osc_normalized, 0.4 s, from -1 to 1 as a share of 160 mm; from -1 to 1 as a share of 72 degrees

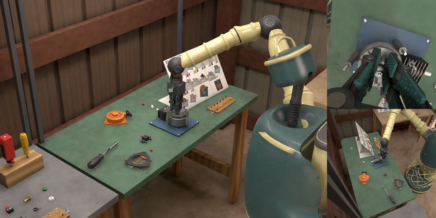R 725 -135 124, -1 -1 -100, 100 2 -1, 15. Base. Camera -518 1448 1279, 56 -66 -50, -76 -64 0

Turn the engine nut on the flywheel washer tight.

[0.048, -0.184, 0.001, 0.000, 0.000, 0.000, 0.74, 0.000, 0.000, 0.000]
